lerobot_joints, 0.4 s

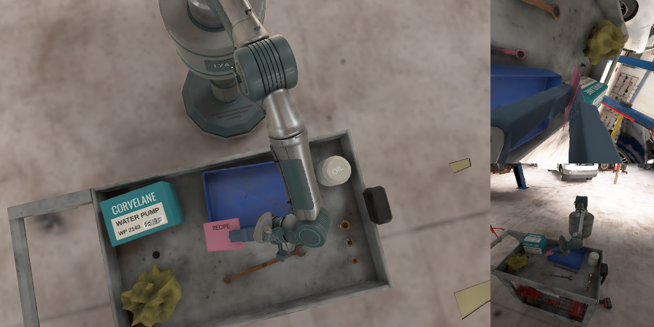R joints -7 61 60 127 -78 32, 737 -105 1046, -4 -79 -62, -5 -62 79, 2. Torso joints 279. Camera 648 -55 1953, -11 3 -99, 24 97 0
{"j1.pos": -7.2, "j2.pos": 61.5, "j3.pos": 59.9, "j4.pos": 127.5, "j5.pos": -77.8, "j6.pos": 31.9, "grip.pos": 2, "t1.pos": 279.2}

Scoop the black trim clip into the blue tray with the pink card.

{"j1.pos": 0.9, "j2.pos": 65.1, "j3.pos": 54.8, "j4.pos": 131.4, "j5.pos": -72.7, "j6.pos": 26.8, "grip.pos": 0, "t1.pos": 279.2}
